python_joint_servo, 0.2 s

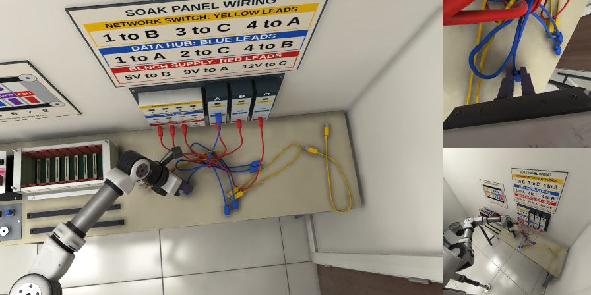R joints -51 90 97 103 60 71 4, 690 -110 26, -24 -48 -85, -69 -53 50, 15. Torso joints 602. Base. Camera 491 -165 1189, 24 -6 -97, -25 -97 0
arm.servo_j([-0.883, 1.576, 1.697, 1.790, 1.055, 1.232, 0.071])
arm.gripper.move(0.015)
torso.move(0.602)
base.move(0.000, 0.000, 0.000)

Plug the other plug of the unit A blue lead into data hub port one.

arm.servo_j([-0.888, 1.579, 1.696, 1.798, 1.054, 1.232, 0.068])
arm.gripper.move(0.000)
